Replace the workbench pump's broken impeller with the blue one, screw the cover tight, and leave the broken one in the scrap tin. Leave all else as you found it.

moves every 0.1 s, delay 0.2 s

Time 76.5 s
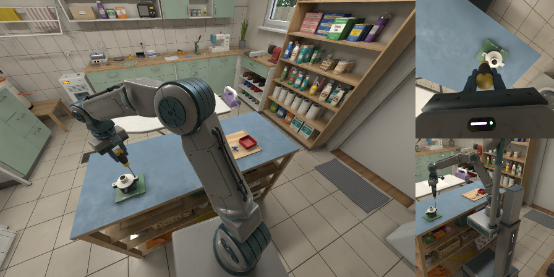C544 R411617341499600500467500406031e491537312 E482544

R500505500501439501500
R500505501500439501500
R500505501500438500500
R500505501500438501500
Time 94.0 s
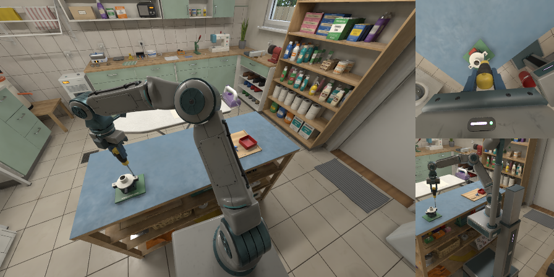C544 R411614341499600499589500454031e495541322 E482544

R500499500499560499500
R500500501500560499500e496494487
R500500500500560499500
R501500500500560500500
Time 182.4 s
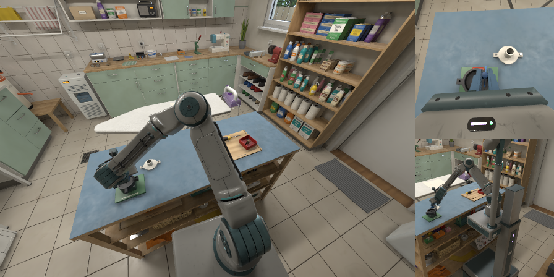C544 R401648341470577556587499549013e488558338 E482544

R496503495500499500500
R499501499
R500501500
hold
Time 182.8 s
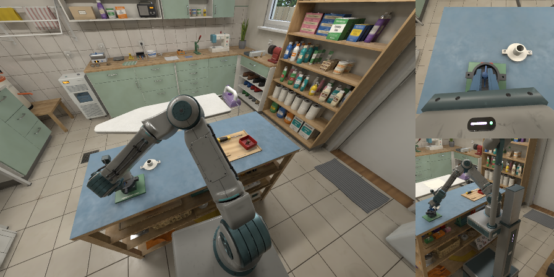C544 R399650337468577555586499551013e485560337 E482544

R500500500
hold
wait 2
R500501501
R499503501
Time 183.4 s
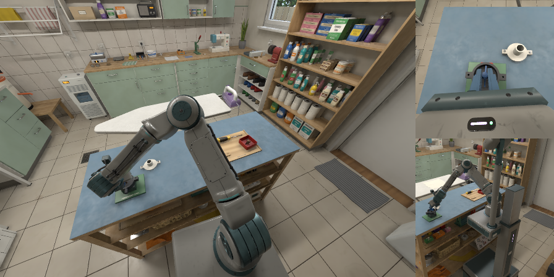C544 R399650337468577555586499551013e485560337 E482544

R499506501
R499507501
R500508501500499500500
R500508500
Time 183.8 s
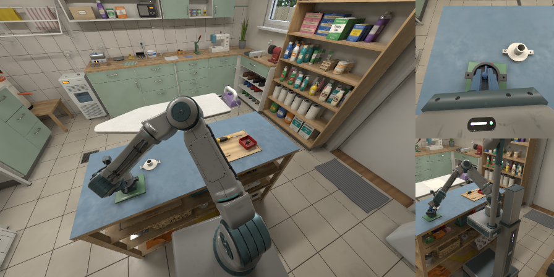C544 R398652338468577555586499551013e484561338 E482544

R501508500
R500507500
R500505500
R500503500
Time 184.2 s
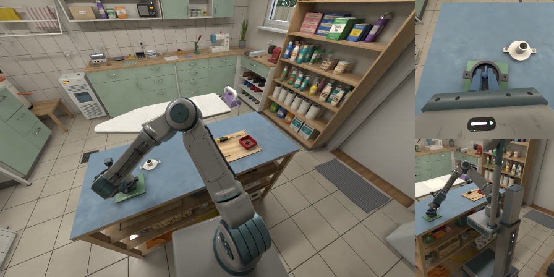C544 R398656338468577555586499552013e483563338 E482544

R500503500
R500503500500500500500
hold
hold
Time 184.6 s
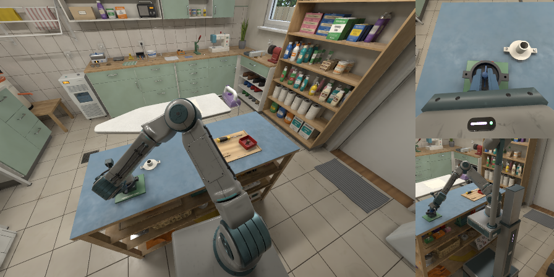C544 R398656338467577555586499552013e482563338 E482544

R500500500500500500500
hold
hold
hold
R500500500500500500515
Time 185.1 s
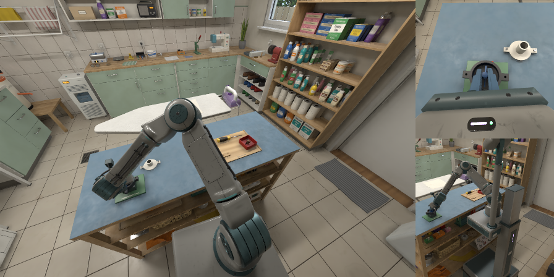C544 R398656338467576556586499552013e482563338 E482544

hold
hold
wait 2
R500498500
R500496501499500500500
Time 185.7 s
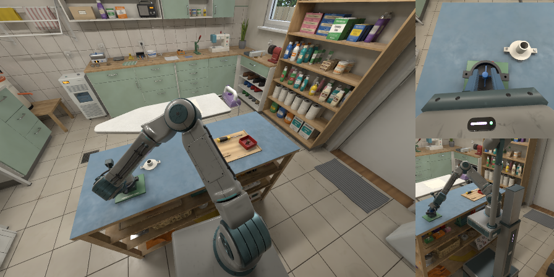C544 R398656338467576556586499552028e482563338 E482544

R502491502
R504487505
R508486512500498500500
R513488520501497500500
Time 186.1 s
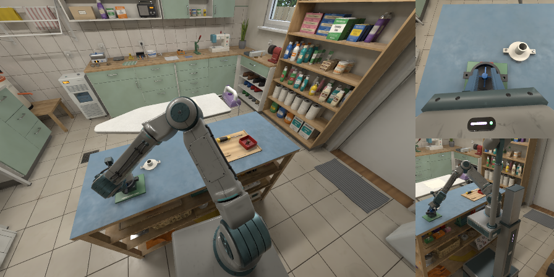C544 R399652339467577555586500552028e485560338 E482544

R520493529501497500500e530492509
R524498535500496500522e535495513
R525505537500495501500e535499514
R525510536501496501500e531502513
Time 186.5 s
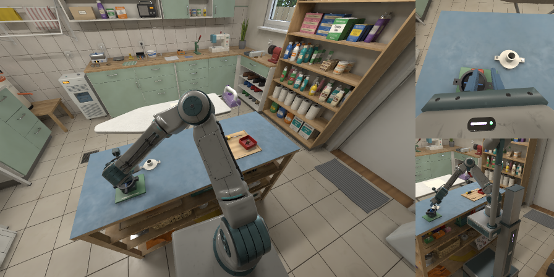C544 R407649350465577554583499556033e497557341 E482544

R522516532501496501500
R518520527
R514520521500498500500
R510517514500498500500
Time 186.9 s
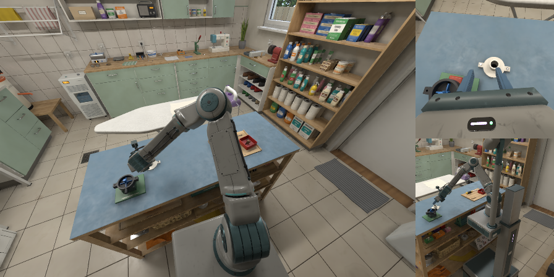C544 R417657365461576552580500560050e508559347 E482544

R505510507
R502504503
hold
hold
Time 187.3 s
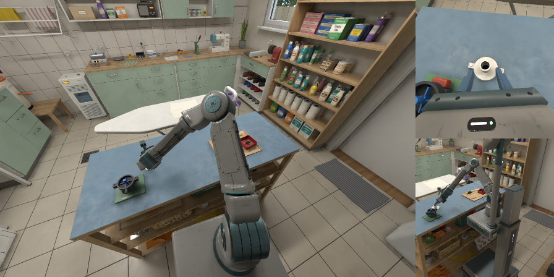C544 R419660368460576551579500562050e510562349 E482544

hold
R499502501
R498505503
R496509507
R494512509e494515508
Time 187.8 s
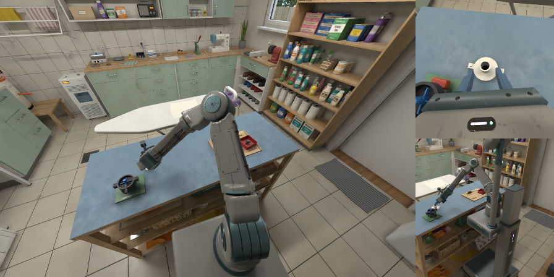C544 R418661368460576552579500562050e510563350 E482544

R493515510501500499500e493517509
R493517511
R494515508
R496512505
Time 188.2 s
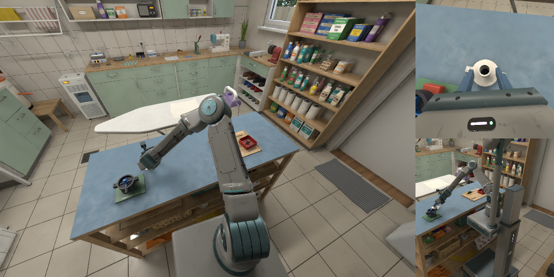C544 R415668373461576552579498562050e507570353 E482544

R498508503
R499504502
hold
hold
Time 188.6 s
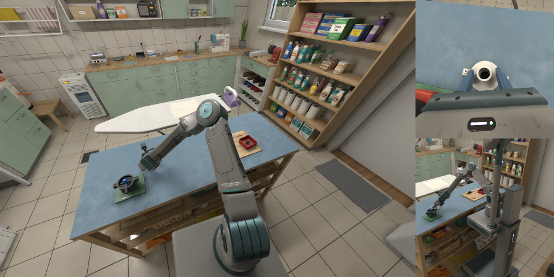C544 R414671374461576552579498562050e505573355 E482544

R500500500500500500460
R500500500500500500460
R500500500500500500469
hold
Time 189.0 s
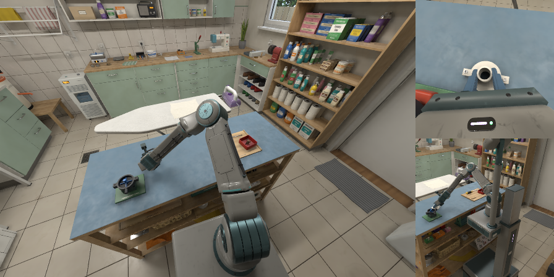C544 R414671374461576552579498562030e505573355 E482544

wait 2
R500494500
R500487500
R500476499
R500466497e508476488
R498461492
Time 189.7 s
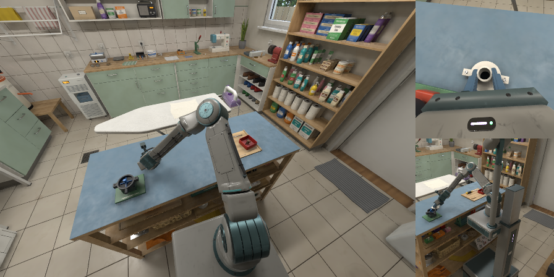C544 R414668374461576552579498562030e506569352 E482544

R496461485
R494468476
R492475468e495482484
R491484462e490489487
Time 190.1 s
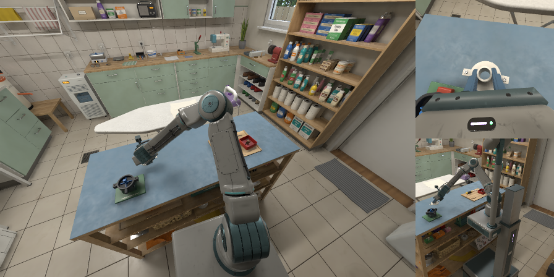C544 R413651368461576552579498562030e507557345 E482544

R490491459
R490497457
R490499456
R490500458e479499491
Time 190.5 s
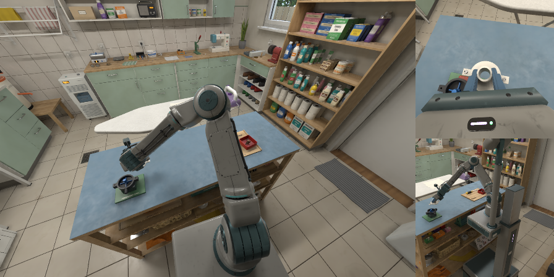C544 R409646353461576552579498562030e502553339 E482544

R491500462e480501492
R493501469e483501493
R495500476
R497500486499500500500
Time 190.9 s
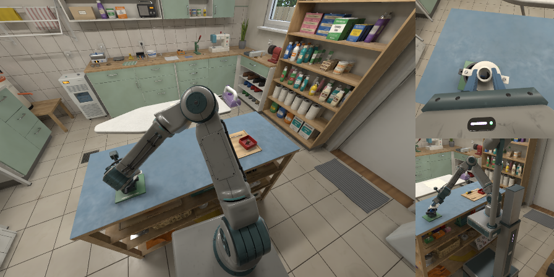C544 R405646336461575552579498562030e493552335 E482544

R499500494
hold
hold
hold
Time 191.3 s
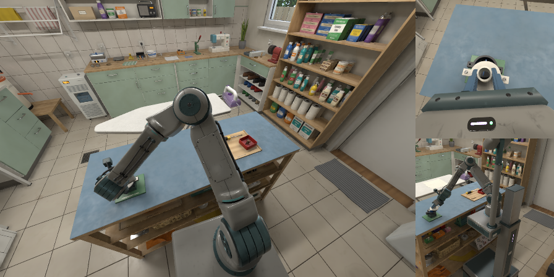C544 R404646331461576552579499562030e491552334 E482544

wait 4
R498500502
R496500505
R493501510
R491503513
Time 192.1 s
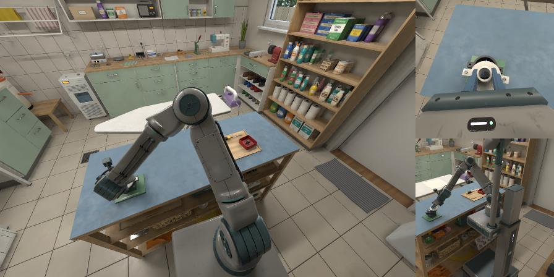C544 R403646332461576552579499562030e491553334 E482544

R490506513501500500500
R491507511
R495508507
R499508504
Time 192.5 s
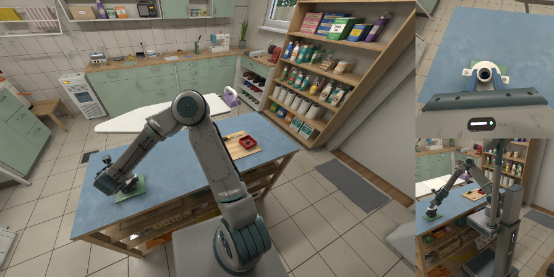C544 R399648337461576552579498562030e489556336 E482544

R500506501e498506505
R500504499
hold
R500500500
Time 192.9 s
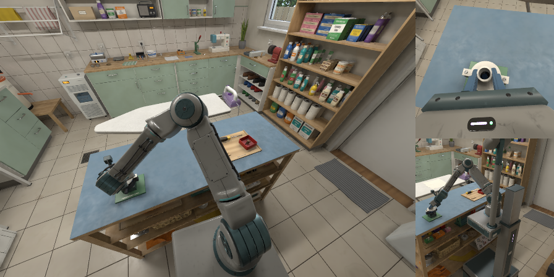C544 R398651338461576552579498562030e488559338 E482544

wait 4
R501500500
R501501500
R501502500
R500502500
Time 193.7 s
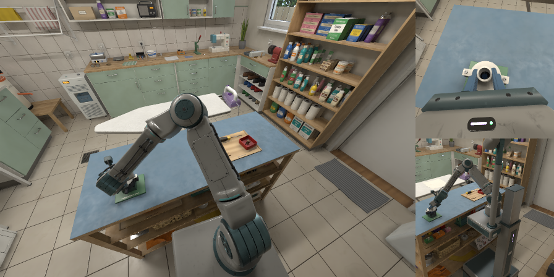C544 R398652338461576552579498562030e488559338 E482544

R500502500
R500502500
R500502499
R500503499
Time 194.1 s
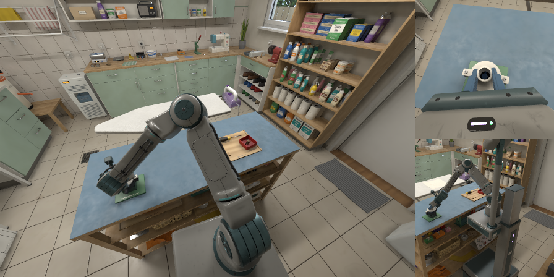C544 R398653338461576552579499562030e487559338 E482544

R500503500
R500504500
R500504500
hold
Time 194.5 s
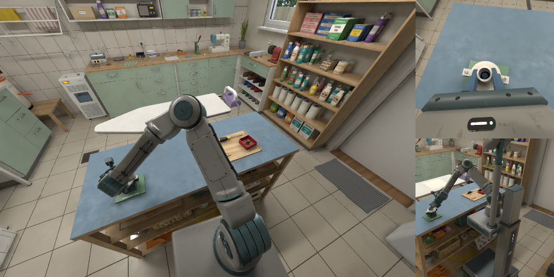C544 R398654338460576552579498562030e486560338 E482544

hold
hold
R500502500500500500522
hold
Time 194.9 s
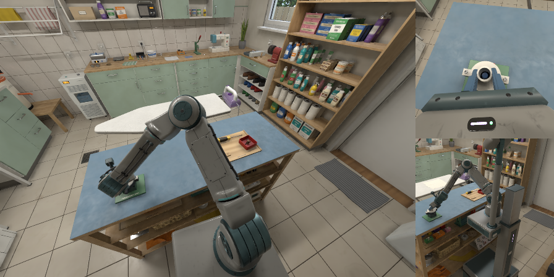C544 R398654338460576552579499562030e486560338 E482544

hold
hold
R501497500
R501493500
R501487501499501500500
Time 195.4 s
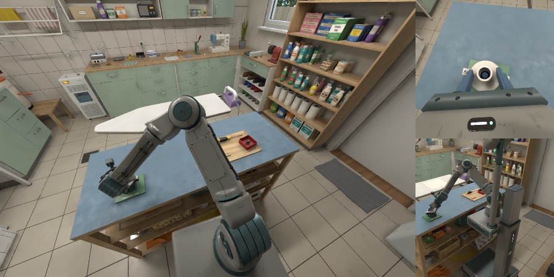C544 R398655338460576552579499562052e486560338 E482544

R502481502
R506478509498504499500e515488497
R514478519497508499500e521489500
R524482532495513499500e526489503
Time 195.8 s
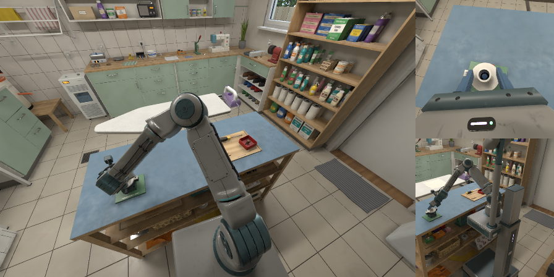C544 R400647339462577552580499559052e490556337 E482544

R533489543493518499500e530491506
R539494549492521499500e530495508
R542498550492522499500e529498508
R545499548493523499500e527499507
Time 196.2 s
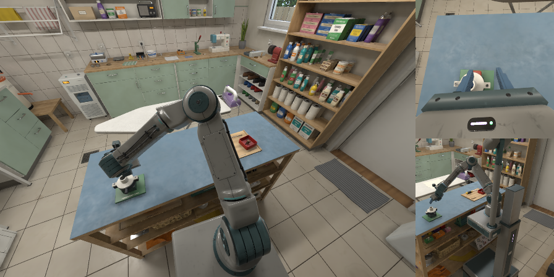C544 R410642353474581552591502542052e502552339 E482544

R549500547494524498500e526500506
R551500546495524498500e524500506
R552501545496525498500e522500505
R554501543497525497497e520501504
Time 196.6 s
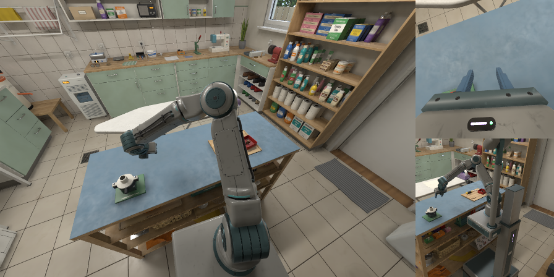C544 R430642374493587549600503508052e514552342 E482544

R556500540498524497500e520501502
R557500537499524497500e519500502
R557500534500523497500e517501502
R558500533501523496500e515501501
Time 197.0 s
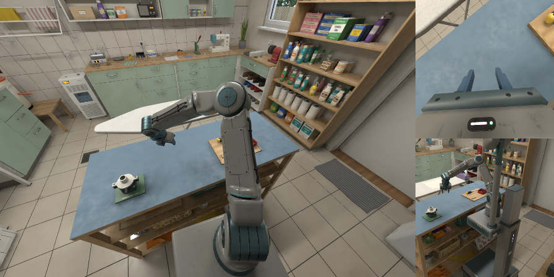C544 R454642391513589545596500472049e523552343 E482544

R560499531502524496500e514502501
R562500528503524496500e514502501
R563503526504523496500e513504503
R560509523504522495500e511507505
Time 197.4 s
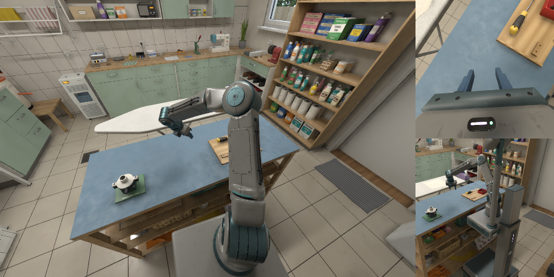C544 R479642405532587538580496440049e529553344 E482544

R557517519505521495500e509511509
R554525516505519495500e509514511
R553530514505518495500e508518513
R545530511505515496500e507519513
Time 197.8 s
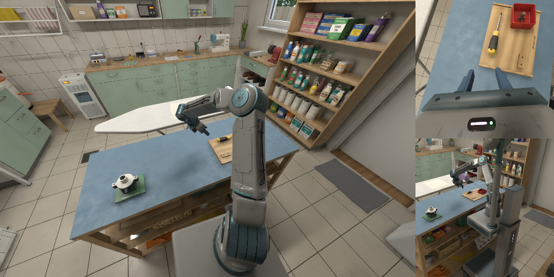C544 R505647414549582530557497418049e534557347 E482544

R534525508504511496500e505516511
R521515505503507497500e503511507
R510507502502504499500
R503502501
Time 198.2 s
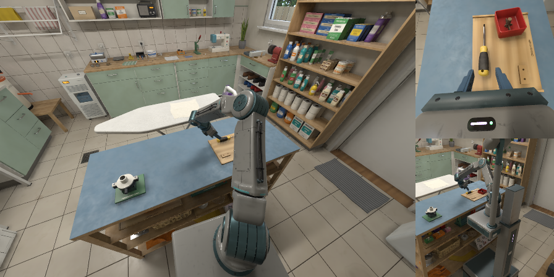C544 R522659418559577524539499408049e536564351 E482544

hold
hold
hold
R500500499
hold
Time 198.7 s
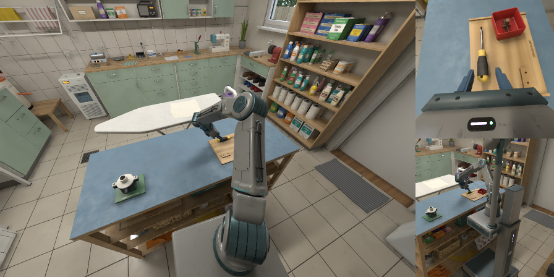C544 R524659419560577524537500407049e537564352 E482544

hold
R501503501
R502508503
R504515505499501500500
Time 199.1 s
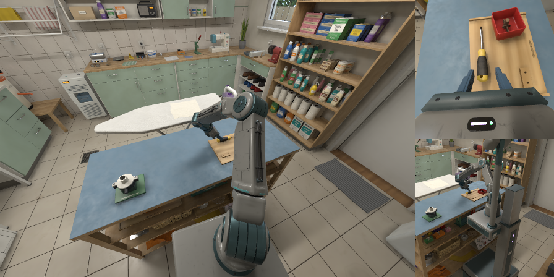C544 R524660419560577524537500407049e537564352 E482544

R506520506499502500500
R506522506500502500500
R505520505
R504514503
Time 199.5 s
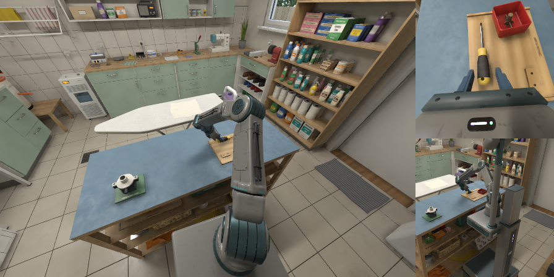C544 R526668421560577522535499406049e536570355 E482544

R503508501
R502504500
hold
R500500500500501500500
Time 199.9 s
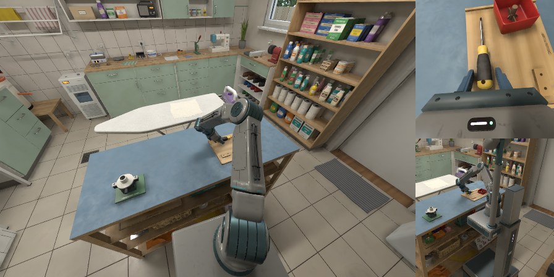C544 R527672422560577522535500406049e536573357 E482544

R500500500500501500460
R500500500500500500460
R500500500500500500460
R500500500500500500490
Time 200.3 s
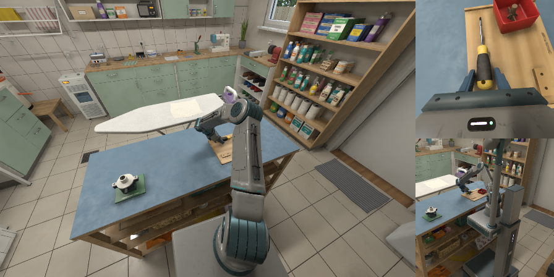C544 R527672422560577522534500406033e536573357 E482544

R500500500500500500490
R500500500500500500490
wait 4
R500498500
R500494500
R500488500499500503500e509493495
R500483500497500507500
R500478500496500511500
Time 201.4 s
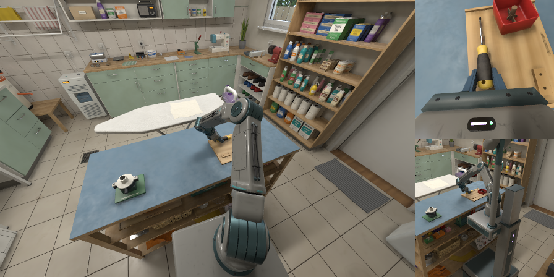C544 R527670422559578521534500406033e538571356 E482544

R499474500495500514500
R499473500494500516500
R499473500494500517500
R499474500494500518500
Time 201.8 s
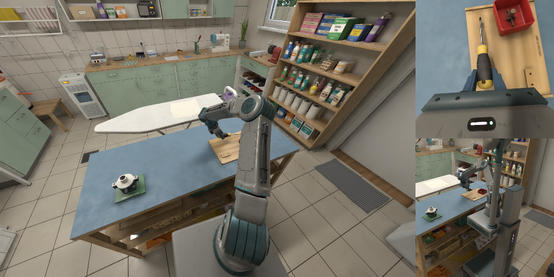C544 R527659422542589515534499406033e547565351 E482544

R499474500494500518500e528500491
R499475500493500518500
R499477500493500518500
R499478500494500517500
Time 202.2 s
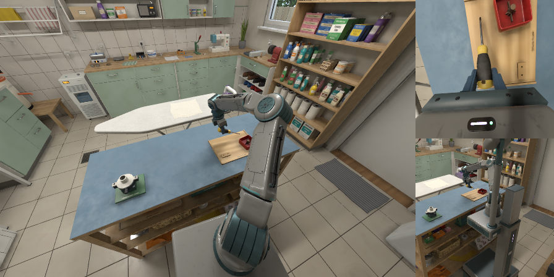C544 R526649422517598506534500406033e558565346 E482544

R499480499494500517500
R499481500494500517500
R499481500493500517500
R499483500493500517500
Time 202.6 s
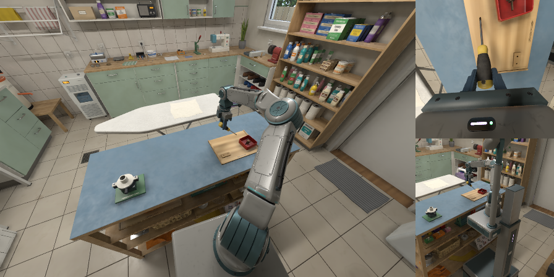C544 R526640421492600497535500406033e566568345 E482544

R499485500494500518500
R500487500494500518500
R499488499493500517500
R499490499493500517500
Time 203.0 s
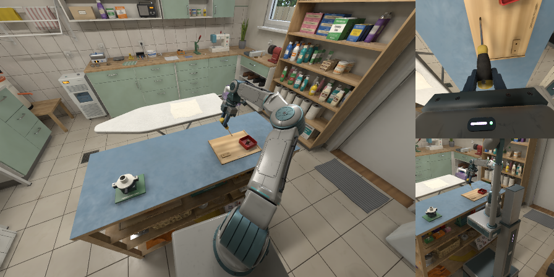C544 R525633421466593487535500406033e571575345 E482544

R499491500494500518500
R501495500494501518500
R503499501494500517500e508529507
R504504501494500515500
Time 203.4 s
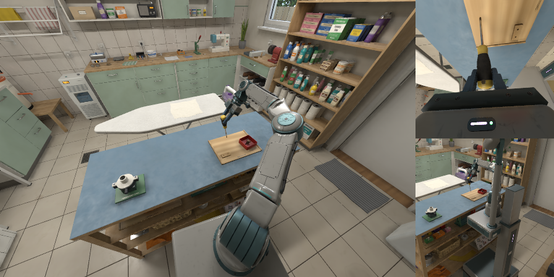C544 R525630421443580479534500406033e575584348 E482544

R505506502494500513500
R504507501496500510500
R502507501498500506500
R501505500499500503500
